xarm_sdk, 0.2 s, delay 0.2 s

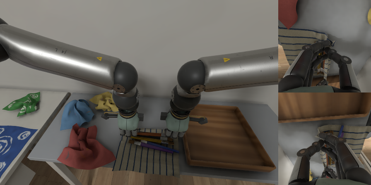R 463 -99 67, 15 -1 -99, -99 1 -15, 0, tips 0 -10 145, 23 -6 144, 0 6 149, -23 -6 144. L 461 73 56, 15 1 -99, 99 -2 15, 0, tips 0 9 145, 23 5 143, 0 -7 149, -23 5 143. Base. Camera 139 7 550, 75 7 -66, 9 -100 0
right.set_servo_cartesian([462.8, -99.0, 67.3, -171.1, -0.7, -90.5])
right.set_gripper_position(0)
right.move_thumb(0.0, -10.3, 144.7)
right.move_index(23.0, -6.2, 143.6)
right.move_middle(0.0, 5.6, 148.5)
right.move_ring(-23.0, -5.8, 143.8)
left.set_servo_cartesian([461.5, 73.2, 55.8, 171.2, -0.6, 89.2])
left.set_gripper_position(0)
left.move_thumb(0.0, 8.7, 144.9)
left.move_index(23.0, 4.9, 143.3)
left.move_middle(0.0, -7.3, 148.6)
left.move_ring(-23.0, 5.2, 143.4)
base.move(0.0, 0.0, 0.0)

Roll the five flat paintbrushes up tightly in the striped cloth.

right.set_servo_cartesian([457.2, -99.5, 78.8, -169.3, -0.4, -90.6])
right.move_thumb(0.0, 1.0, 139.1)
right.move_index(23.0, -6.6, 143.5)
right.move_middle(0.0, -6.3, 143.4)
right.move_ring(-23.0, -6.1, 143.7)
left.set_servo_cartesian([456.0, 73.1, 65.0, 169.5, -0.3, 89.2])
left.move_thumb(0.0, -4.3, 138.4)
left.move_index(23.0, 5.2, 143.2)
left.move_middle(0.0, 4.8, 143.4)
left.move_ring(-23.0, 5.0, 143.5)
base.move(-0.1, 0.0, 0.0)
